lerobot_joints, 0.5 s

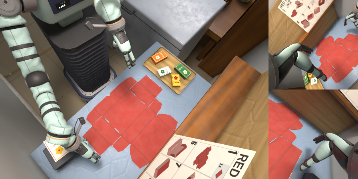R joints 46 21 12 69 49 -91 25, 642 -318 131, -3 13 -99, 100 -1 -3, 81, tips 13 -10 103, 18 89 104, 3 90 105. L joints 125 42 -94 108 106 -87 121, 468 -8 361, 0 0 -100, -100 0 0, 81, tips 13 10 103, 18 -89 104, 3 -90 105. Torso joints 266. Base. Camera 727 -235 903, -22 30 -93, 65 75 9
{"right_j1.pos": 45.9, "right_j2.pos": 21.0, "right_j3.pos": 12.2, "right_j4.pos": 68.9, "right_j5.pos": 48.7, "right_j6.pos": -91.4, "right_j7.pos": 25.4, "right_grip.pos": 100, "right_thumb_x.pos": 12.7, "right_thumb_y.pos": -10.3, "right_thumb_z.pos": 103.3, "right_index_x.pos": 17.8, "right_index_y.pos": 89.0, "right_index_z.pos": 104.3, "right_middle_x.pos": 3.4, "right_middle_y.pos": 89.5, "right_middle_z.pos": 105.3, "left_j1.pos": 124.8, "left_j2.pos": 41.9, "left_j3.pos": -93.8, "left_j4.pos": 108.1, "left_j5.pos": 106.1, "left_j6.pos": -86.8, "left_j7.pos": 121.1, "left_grip.pos": 100, "left_thumb_x.pos": 12.7, "left_thumb_y.pos": 10.3, "left_thumb_z.pos": 103.3, "left_index_x.pos": 17.8, "left_index_y.pos": -89.0, "left_index_z.pos": 104.3, "left_middle_x.pos": 3.4, "left_middle_y.pos": -89.5, "left_middle_z.pos": 105.2, "t1.pos": 265.7, "forward.pos": 0.0, "left.pos": 0.0, "turn_left.pos": 0.0}

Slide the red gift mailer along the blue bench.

{"right_j1.pos": 48.6, "right_j2.pos": 15.0, "right_j3.pos": 8.8, "right_j4.pos": 64.6, "right_j5.pos": 40.3, "right_j6.pos": -91.7, "right_j7.pos": 20.9, "right_grip.pos": 100, "right_thumb_x.pos": 12.6, "right_thumb_y.pos": -10.2, "right_thumb_z.pos": 103.3, "right_index_x.pos": 17.8, "right_index_y.pos": 89.0, "right_index_z.pos": 104.3, "right_middle_x.pos": 3.4, "right_middle_y.pos": 89.4, "right_middle_z.pos": 105.3, "left_j1.pos": 124.7, "left_j2.pos": 41.7, "left_j3.pos": -93.8, "left_j4.pos": 108.1, "left_j5.pos": 106.0, "left_j6.pos": -86.7, "left_j7.pos": 121.1, "left_grip.pos": 100, "left_thumb_x.pos": 12.7, "left_thumb_y.pos": 10.3, "left_thumb_z.pos": 103.3, "left_index_x.pos": 17.8, "left_index_y.pos": -89.0, "left_index_z.pos": 104.3, "left_middle_x.pos": 3.4, "left_middle_y.pos": -89.5, "left_middle_z.pos": 105.3, "t1.pos": 266.6, "forward.pos": -0.1, "left.pos": 0.0, "turn_left.pos": 0.0}
